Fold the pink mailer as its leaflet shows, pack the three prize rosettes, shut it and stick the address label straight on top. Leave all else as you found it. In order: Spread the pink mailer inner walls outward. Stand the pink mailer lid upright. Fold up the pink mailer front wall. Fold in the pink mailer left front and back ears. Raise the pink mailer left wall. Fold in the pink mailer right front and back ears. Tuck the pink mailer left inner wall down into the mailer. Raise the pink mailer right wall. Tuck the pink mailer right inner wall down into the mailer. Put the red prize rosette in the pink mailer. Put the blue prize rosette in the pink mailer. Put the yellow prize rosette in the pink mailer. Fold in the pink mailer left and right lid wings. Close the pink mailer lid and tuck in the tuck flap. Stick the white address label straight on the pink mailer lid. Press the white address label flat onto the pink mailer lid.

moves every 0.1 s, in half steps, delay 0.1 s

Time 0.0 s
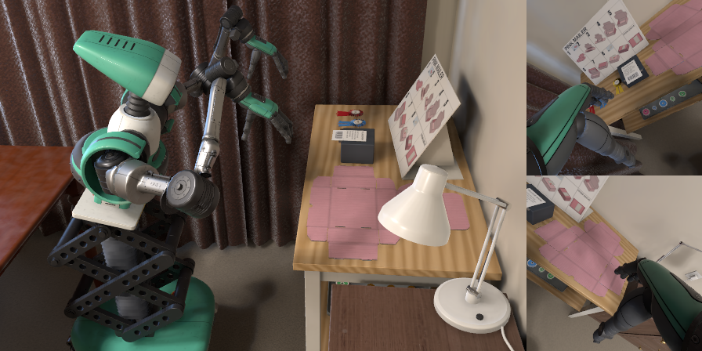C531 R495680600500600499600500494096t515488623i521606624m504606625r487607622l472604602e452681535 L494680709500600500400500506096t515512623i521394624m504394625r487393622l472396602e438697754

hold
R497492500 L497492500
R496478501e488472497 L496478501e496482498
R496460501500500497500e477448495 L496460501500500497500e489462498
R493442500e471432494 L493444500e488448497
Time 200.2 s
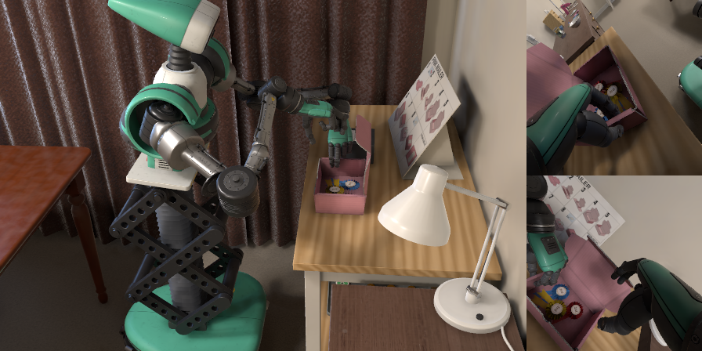C531 R537691620527596503593473523069t515505624i524590626m506589626r490540566l478539559e477681535 L546735657500600500510500599010t514466624i521442626m506441625r490457556l478458551e488707731

R521496485498464484500 L500494500t501515500i502485500m500485500r500501504l501502505
R521496485498462484500 L500472500t501516500i502483500m500483500l501501504
R521496485498462484500 L500446500t500517500i501483499m500483500r500502506
R520496486498464487500 L503428500495506496500t500514500i501487499m500487500l500500502
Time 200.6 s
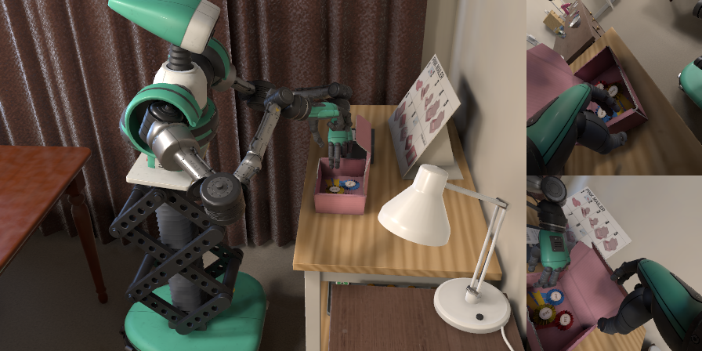C531 R541690617536593509581464547068t515505624i524588626m506588625r490540566l478539559e469681528 L546734658500600500510500599041t515481624i523425626m506424625r490458560l478460555e488707731

R521496485498464487500 L507424500488510494500r500501504
R521496485497464485500 L513430501482516488500r500500502l500500502
R521496485498464484500 L516440501477520485500
R521496485498464484500e487486489 L517446500474524484500l501500502
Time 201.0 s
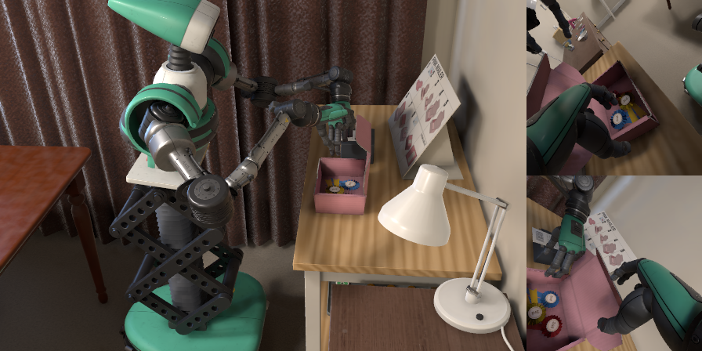C531 R546689615541589517563459566068t515505624i524588626m506588625r490540566l478539559e463679524 L547719657504600493517506598067t515494625i524413625m506412625r490460565l478461557e491703731

R523496484497464485500 L517450500473524483500
R524496485497462485500 L519450499473524483500
R524496485497462485500 L520452500474524484500
R522498487497462485500 L520450500474524484500
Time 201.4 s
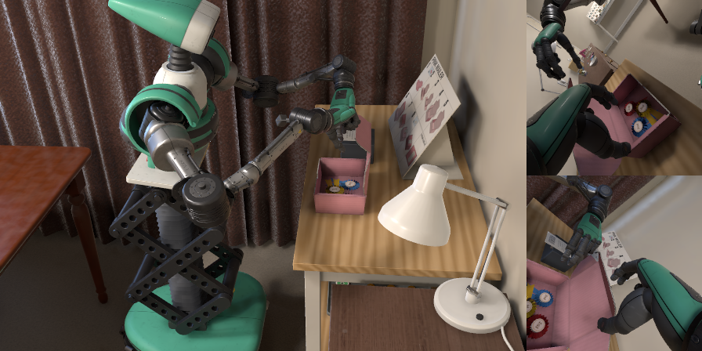C531 R550688612545585526539455580068t515505624i524588626m506588625r490540566l478539559e462678523 L551709657513595473534521592068t515495624i524412625m506412625r490460566l479461559e493703730

R521498485497464485500 L518450502476522483500
R521498485498464484500 L520452500476522483500
R522498487498462484500 L523454501476522483500
R522498487496462483500 L528456497474522484500
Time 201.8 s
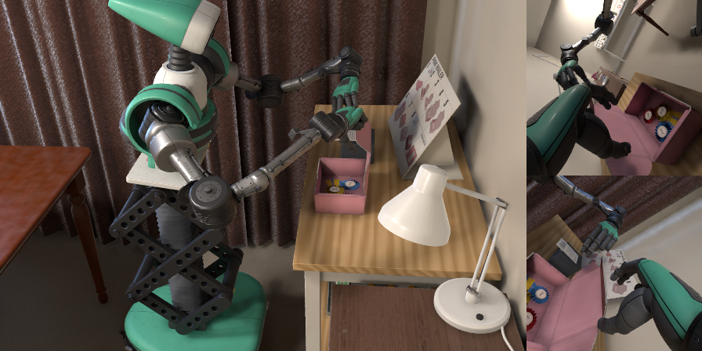C531 R555688609546581536513454588068t515505624i524588626m506588625r490540566l478539559e465682526 L555698656518587455551531580068t515495624i524412625m506412625r490460566l479461559e496701726

R524498485496464483500 L532458497477520485500
R524498485497464485500e540500533 L543462494481518487500
R524498485497464485500 L555468490486514490500
R524498485497464485500 L563480489491508494500
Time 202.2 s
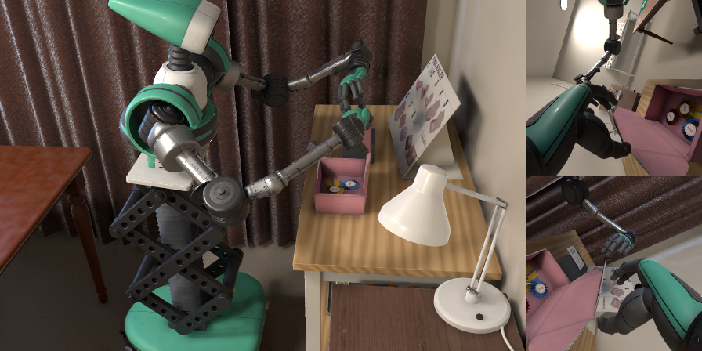C531 R560687607543577546485455588068t515505624i524588626m506588625r490540566l478539559e473684532 L562689655518576438566537566068t515495624i524412625m506412625r490460566l479461559e502697720

R522500487497464485500 L561492489
R520498490496468488500 L540498494
R514498492497476490500
R508500497498486494500
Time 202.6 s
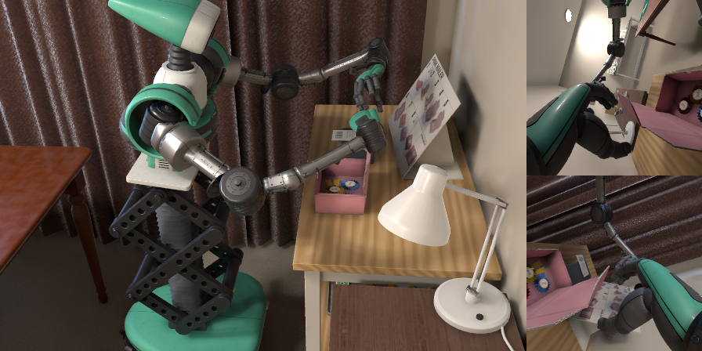C531 R564687604538574555460460582068t515505624i524588626m506588625r490540566l478539559e482682540 L573687652517573434569539561068t515495624i524412625m506412625r490460566l479461559e509687712

R502498499498496497500
hold
hold
hold
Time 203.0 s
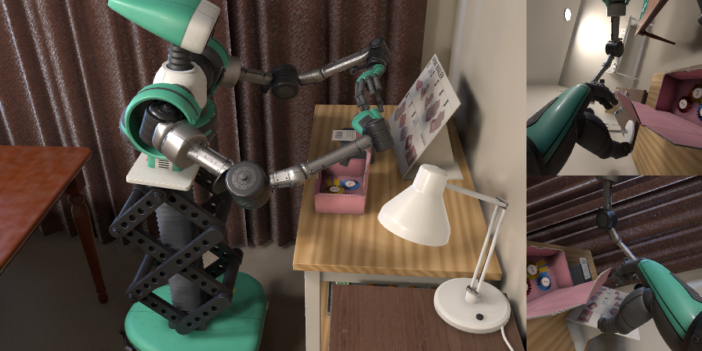C531 R565687604537574557454462580068t515505624i524588626m506588625r490540566l478539559e484681543 L573687653518574435569538562068t515495624i524412625m506412625r490460566l479461559e509687712

R502516499 L502516499
R500534500 L500534500
R492550503 L493550500501498502500
R483552504 L485552503
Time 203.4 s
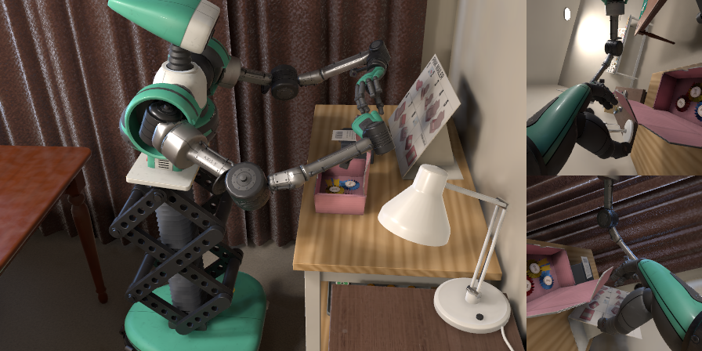C531 R565690604537574556454462580068t515505624i524588626m506588625r490540566l478539559e484683543 L573690652518574435569538562068t515495624i524412625m506412625r490460566l479461559e508688712

R482552503500504500500e474524481 L481552504500496500500
R484548502501510502500 L483546504500492500500
R484532502502522503500i501500499 L484534502500480503500
R485516503503532505500 L486520498498468504500
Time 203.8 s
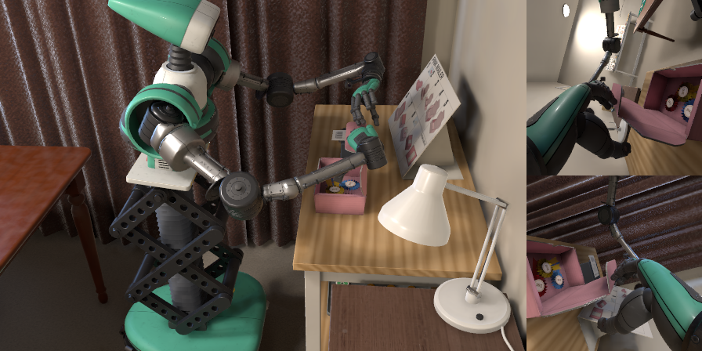C531 R562700604539574556456462581069t515505624i523589626m506588625r490540566l478539559e479688540 L570700653520574435567538564069t515495624i523410625m506412625r490460566l479461559e504696715

R485506506505538504500i501500500 L483510497496462505500i501502501e447550543
R484504509506538505500 L482508496497460507500
R484504512508538504500 L481508491496460508500i501503501
R486504515509538506500 L483510487494460509500
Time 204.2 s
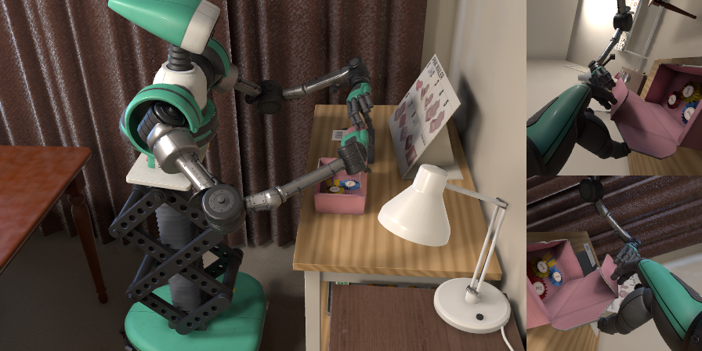C531 R559703605549573547478458588069t515505624i524589625m506588625r490540566l478539559e468691532 L568702653532573440548542577069t515495624i523410625m506412625r490460566l479461559e494706723

R488504521510538510500e465488471 L483510480494462512500
R485502528510532515500t501501500i499499500 L479510474494466516500i500501500m500501500
R481504536513516515500 L470512465494482519500t503492501i499502500m500503500r500500499
R472508540515500514500t503504501 L463514465493500517500t503488501i499504500m500505500r500500497l500500497
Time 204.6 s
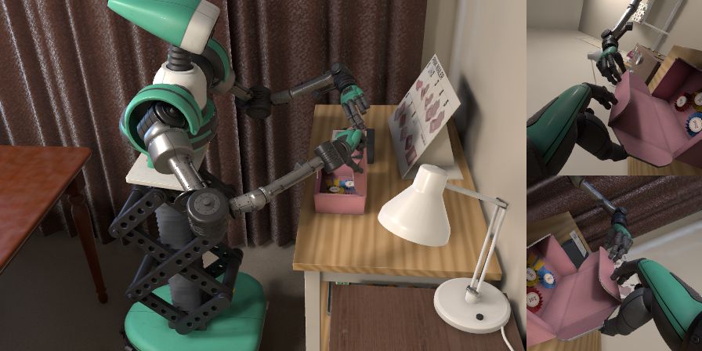C531 R557703609555574538504452588071t513502624i524588625m506588625r490540566l478539559e461689527 L564702651541574446523549584072t512498624i524411626m506412625r490460566l479461559e485712727

R459518532512482506500t504507501 L453522479491518509500t503487500i500505500
R447526518509468496500t503508501i500498500m500498500 L445532495493530500500t505489501i501502500m500501500r500500497
R446534507505462489500t502512501i500496500m500496500r500500498l501500499 L442542505494536495500r500500497l501499498
R448540503502460489500r500500497l501501498 L446546507496540491500t505491501i500501500l501499498
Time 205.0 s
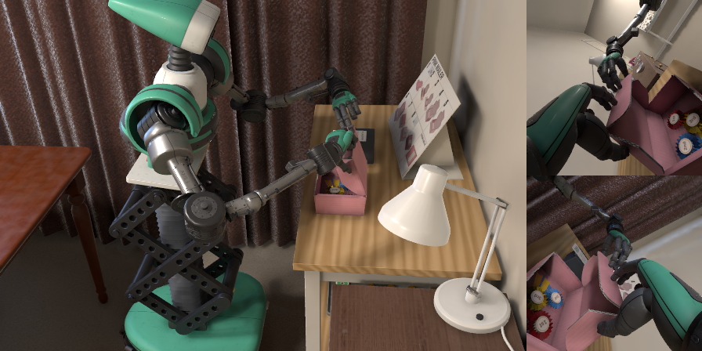C531 R548706615548574548500446584073t513500624i523587625m506588625r490540566l478539559e458693527 L555705648532573439527555579069t511498624i523412625m506414625r490460563l479460556e481716728

R455548503497460490500t503510501l501500497 L453554507501542492500t509495501m501501500r500499498l500499498
R462548502496460491500t503508500i500497500m500497500r500500497l500500497 L460556506503540493500t511498501i500500501
R472542503494464495500t502507500m500496500r500500497l500500498e515508514 L472550505502530499500t510499501i500499500m500504500r500499500l500500501
R478530501493472497500i500498500l500501498 L481538504498518504500t508497501i500501500r500500501
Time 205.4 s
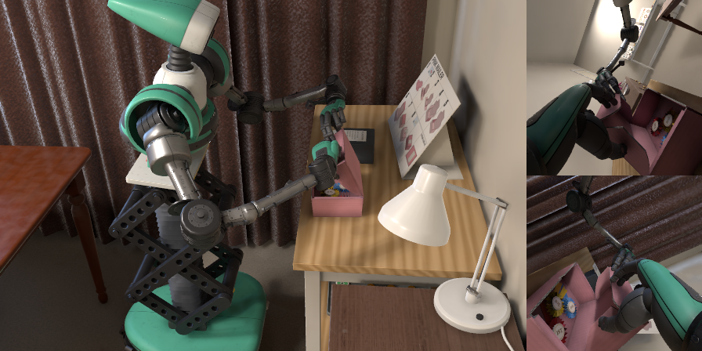C531 R538714615540571558474448581061t515508625i523583625m506585625r490540562l479539556e456698529 L545712650520570432551552569069t509495624i523412626m506408625r490459560l478459554e479717728

R490516500494482499500t499494500i501506500m500505500r500499503l500500502 L494522502491500511500t505494501i500502500m500509500
R494506499t499493500 L501510502483486517500i500502500r500500499l500500499
Ri500505500 L507504503478476521500
Rr500500502l501500502 L510500503476474522500i500501500m500507499r500499498
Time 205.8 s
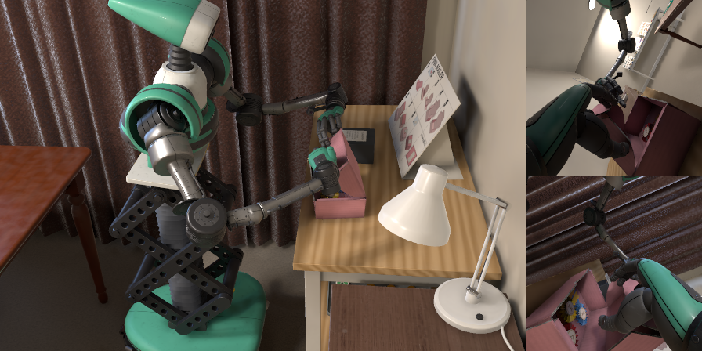C531 R535718615532573561462451579065t515507625i524587625m506587625r490539563l478539557e458698530 L543717651515567427550559564066t513493625i523414626m506410625r490459561l478459555e476719727

L510498500482472523500t502497500i500501500
Rr500501501l500500502 L512498499488472521500t501499500m500505500
Rr500501501l500500501 L509500496500474520500t501501500i500499500m500504500
L511502492510476520500t500501500m500503500r500500501l501500501
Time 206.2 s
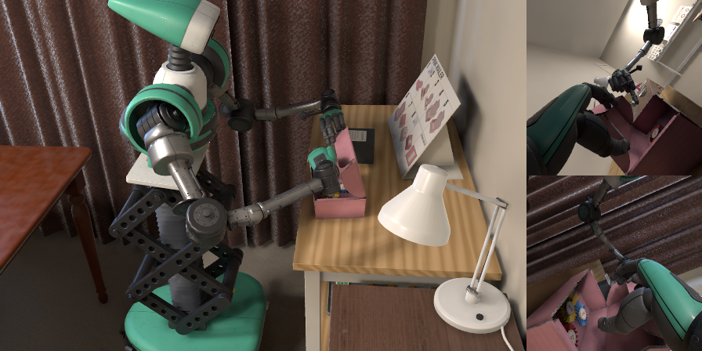C531 R535718615532573561462451579068t515505625i523588625m506588625r490539565l479539559e458698530 L545715651519560422529573563063t515491625i523415626m507411625r490458559l478459554e469723726

L511502487520478520500t500504500i500497500m500499500r500502507l501502506
L511500487527480517500
R500500500 L509500489532482517500
L507502490532486514500
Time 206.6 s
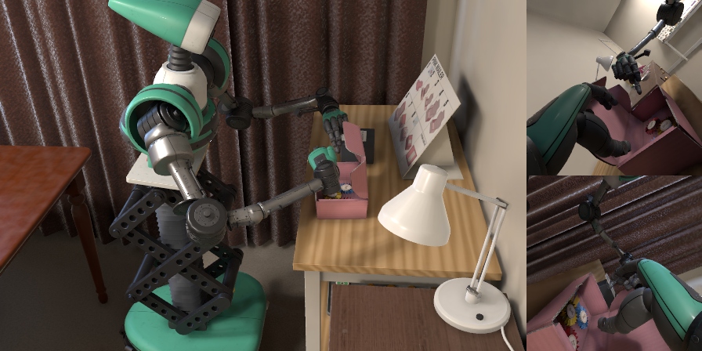C531 R535718615532573561462451579068t515505624i523588625m506588625r490540566l478539559e459698530 L547716649522571433509567574066t515494625i523412626m507413625r490460565l479461559e468721729

L506504491530490511500
L504502492525494507500
L502500496515496504500
hold
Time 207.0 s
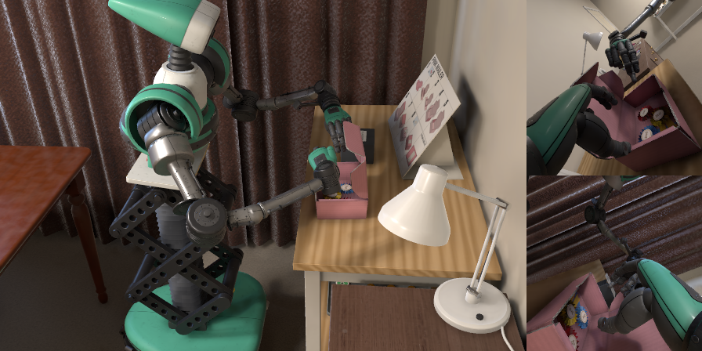C531 R535718615532573561462451579068t515505624i523588625m506588625r490540566l478539559e459698530 L548718648520585451498550586067t515495625i523412626m507412625r490460566l479461560e474716733

hold
hold
R497490490506508501500 L481486508
R497478478510516503500 L463470517499500498500
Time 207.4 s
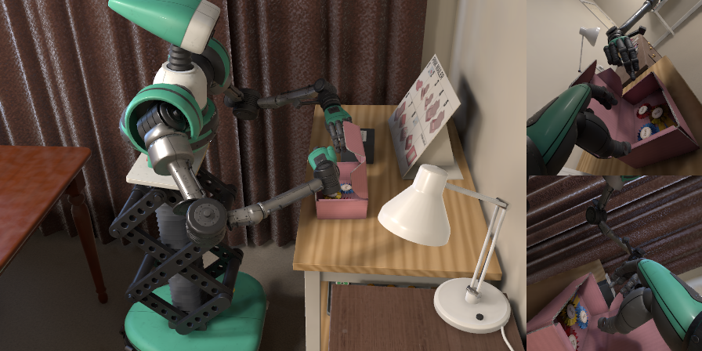C531 R535718615532573561462451579068t515505624i523588625m506588625r490540566l478539559e459698530 L548718648520586453497548588067t515495625i523412626m507412625r490460566l479461560e474716733

R496466466514524502500 L461450525491502491500
R495458462517530503500 L471438528484502484500
R496458456520532503500 L485430530479504478500
R496458456521532505500 L495430528477504475500
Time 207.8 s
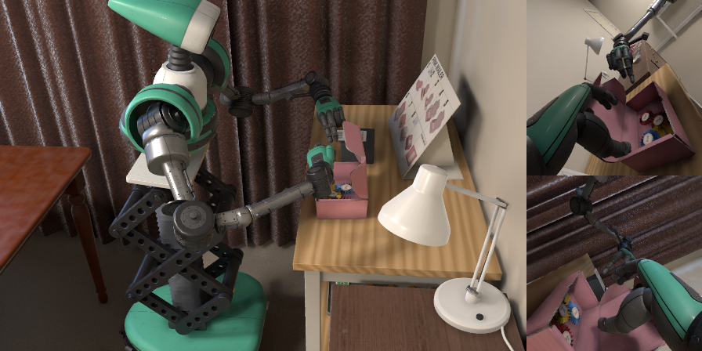C531 R535712610540568561475443579068t515505624i523588625m506588625r490540566l478539559e450697526 L542709652524582449500553585067t515495625i523412626m507412625r490460566l479461560e469715738

R500458458521530505500 L507434524477504475500e489508498
R508458463520528503500 L518440522478502476500
R520460466517526503500e472500495 L536450516484502482500
R532464470514522502500e489516505 L554462510488502487500
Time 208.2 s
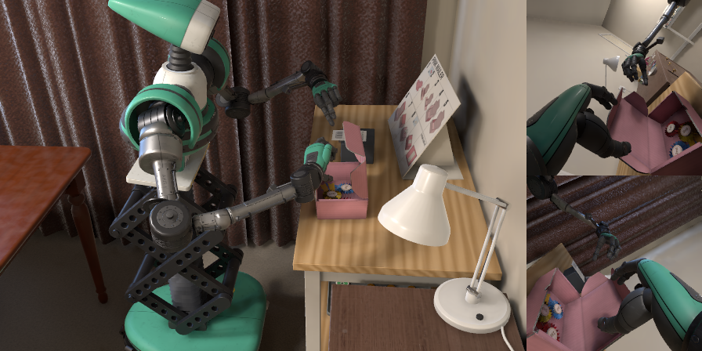C531 R535703601551561560494432573068t515505624i523588625m506588625r490540566l478539559e439693521 L543695657536568436512564576067t515495625i523412626m507412625r490460566l479461560e466716738

R554466476511516502500e520526518 L576478503493502493500
R574472484506510501500 L584496494
R584478494503504500500 L568512481
R578490503 L537530473
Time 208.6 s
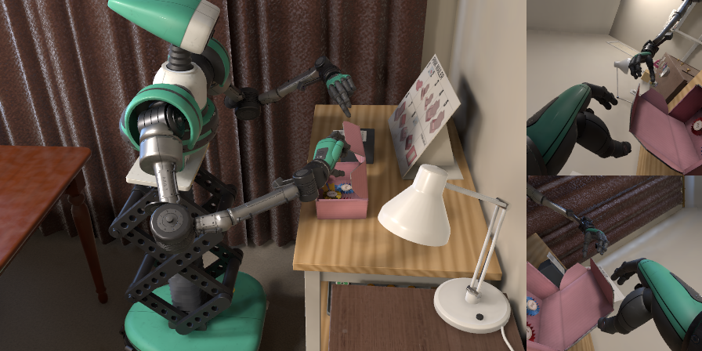C531 R546696596558557558503427568068t515505624i523588625m506588625r490540566l478539559e442696523 L557690658539562432517568571067t515495625i523412626m507412625r490460566l479461560e477715732

R550504516 L515534472
R521514522 L503530476
R502514516 L497518485
hold
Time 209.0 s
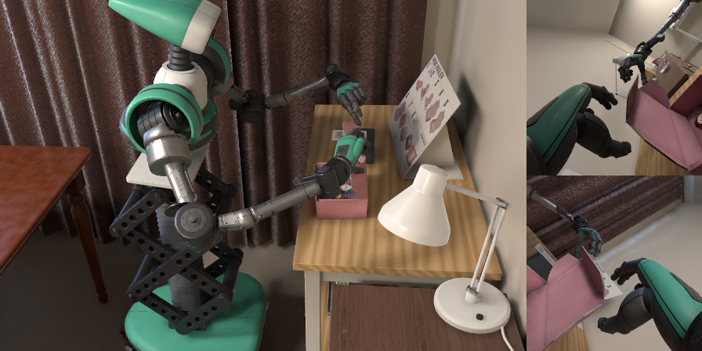C531 R557696598557557559504427568068t515505624i523588625m506588625r490540566l478539559e453700529 L562696652539562432517568571067t515495625i523412626m507412625r490460566l479461560e479716728

hold
R500500500
hold
hold
R500504507493500505500 L500502493507498503500
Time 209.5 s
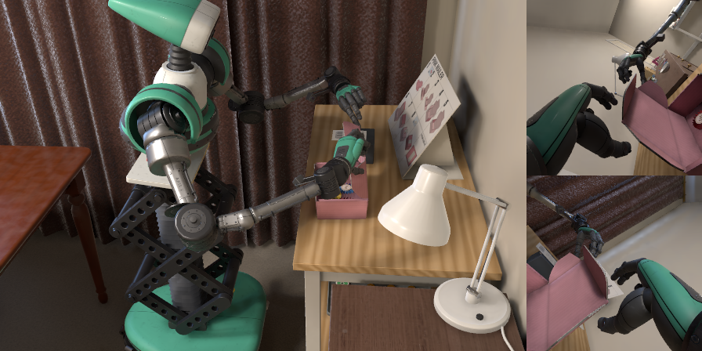C531 R557697599558557558504427568068t515505624i523588625m506588625r490540566l478539559e453700529 L562697651539562432517568572067t515495625i523412626m507412625r490460566l479461560e479716728

R500510514490500510500 L498504484512494506500
R500512520489502513500 L494506482509486509500
R497512520493506510500 L490508483503480508500
R494508516497510507500 L487510485496472505500
